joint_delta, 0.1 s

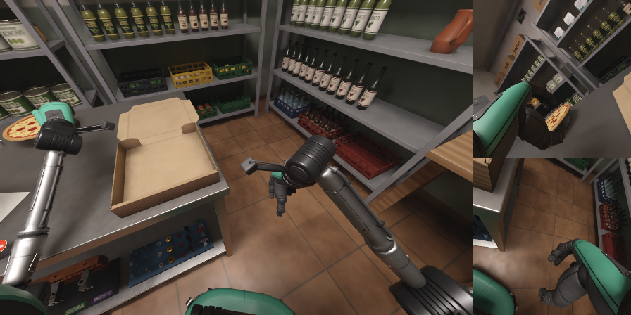R joints 37 23 -39 127 27 -115 47, 394 -68 829, -32 -3 -95, 94 8 -32, 52, tips 15 13 124, 24 81 126, 6 81 126, -10 40 67, -21 39 59. L joints 14 35 21 105 -20 -49 41, 553 616 953, 45 60 -66, -52 -42 -75, 47, tips 15 -16 124, 24 -77 125, 6 -78 125, -10 -40 66, -21 -39 59. Torso joints 193. Base. Head 7 35. Camera 168 11 1239, 68 10 -72, 12 -99 -2

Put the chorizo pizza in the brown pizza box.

R501500500500500499500501t499500500i500500500m500500500r500500500l500500500 L543486534405427545560501t500500500m500500500r499500500l500500500 B500500500
